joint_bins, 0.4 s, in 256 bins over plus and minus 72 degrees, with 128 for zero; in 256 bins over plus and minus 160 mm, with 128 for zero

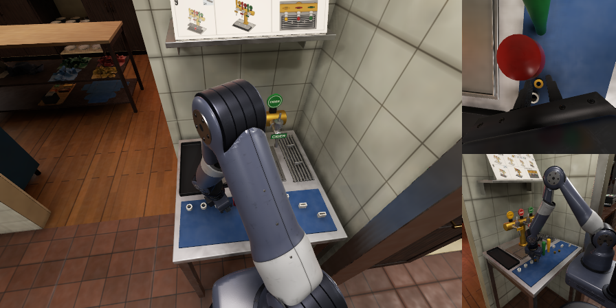R joints -26 48 104 -31 33 122, 424 111 24, 10 -26 -96, -93 -36 0, 30. Torso joints 511. Base. Head -8 47. Camera 20 144 756, 67 -9 -74, -13 -99 0

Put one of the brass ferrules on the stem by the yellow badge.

128 128 128 128 128 128 23 128 128 128 128 128 128
